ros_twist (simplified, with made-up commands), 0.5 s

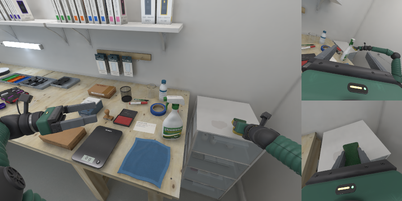R 737 -223 976, 83 0 -56, 0 -100 0, 45. L 346 363 1186, 73 -68 -7, -65 -72 25, 110. Base. Head 23 36. Camera 113 35 1488, 74 32 -59, 40 -92 0

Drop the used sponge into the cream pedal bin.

right_twist: {linear: {x: -0.151, y: -0.051, z: 0.042}, angular: {x: -0.01, y: 0.01, z: -0.18}}
right_gripper: {position: 0.043}
left_twist: {linear: {x: 0.000, y: 0.000, z: 0.000}, angular: {x: 0.00, y: 0.00, z: 0.00}}
left_gripper: {position: 0.110}
cmd_vel: {linear: {x: 0.000, y: 0.000}, angular: {z: 0.000}}
head: {pan: 0.00, tilt: 0.00}
